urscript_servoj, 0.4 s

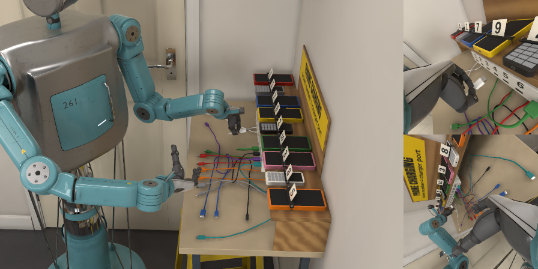R joints 55 8 -64 57 -60 62 -124, 433 125 201, -59 78 21, 35 48 -80, 96, tips 15 -12 123, 21 106 124, 4 106 125. L joints 7 9 14 111 -34 -108 98, 355 478 89, 26 16 -95, 51 -86 0, 0, tips 17 -38 106, 20 -51 108, 7 -44 67. Torso joints 415. Base. Camera 1236 -702 1072, -55 62 -56, 74 67 0
servoj([0.9546, 0.1314, -1.1184, 0.9952, -1.0403, 1.0908, -2.1610]) # right
rq_move(0) # right
set_thumb([0.015, -0.012, 0.123]) # right
set_index([0.021, 0.106, 0.124]) # right
set_middle([0.004, 0.106, 0.125]) # right
servoj([0.1210, 0.1597, 0.2496, 1.9355, -0.6003, -1.8849, 1.7147]) # left
rq_move(255) # left
set_thumb([0.017, -0.038, 0.106]) # left
set_index([0.020, -0.051, 0.108]) # left
set_middle([0.007, -0.044, 0.067]) # left
set_torso([0.415])
set_base([0.000, 0.000, 0.0000])

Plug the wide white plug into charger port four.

servoj([0.9542, 0.1322, -1.1184, 0.9968, -1.0404, 1.0904, -2.1612]) # right
servoj([0.2124, 0.1243, 0.2663, 1.7874, -0.6767, -1.9061, 1.8374]) # left
set_thumb([0.019, -0.050, 0.099]) # left
set_index([0.021, -0.039, 0.100]) # left
set_middle([0.007, -0.044, 0.065]) # left
set_base([0.000, 0.000, -0.0002])
